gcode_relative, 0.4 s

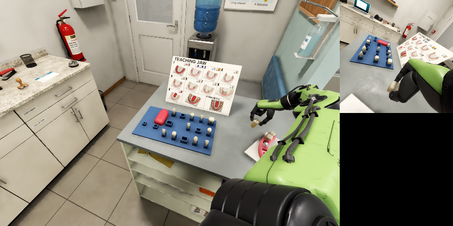R 232 -727 129, 6 13 -99, 100 7 7, 16, tips 16 23 125, 16 64 126, 7 44 68, -10 41 61. Base. Head -42 42. Camera 112 -57 661, 55 -50 -67, -67 -74 0

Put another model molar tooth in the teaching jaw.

G91 G1 X-51.8 Y-8.4 Z0.6 A0.5 B3.4 C-2.8 S0.7
